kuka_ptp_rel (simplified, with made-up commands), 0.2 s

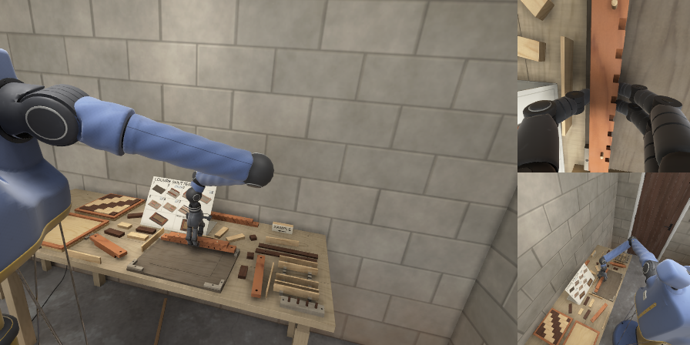R joints 14 76 -42 115 -68 -29 -43, 485 -561 56, 7 -7 -100, -93 35 -9, 34, tips 0 -28 176, 15 28 178, -15 28 177. Torso joints 921. Base. Camera -637 -641 790, 94 -18 -29, -16 -98 9

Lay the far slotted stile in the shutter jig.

PTP_REL {A1 -0.24, A2 -0.04, A3 0.03, A4 -0.38, A5 0.67, A6 0.63, A7 -0.61}
GRIP(18.6)
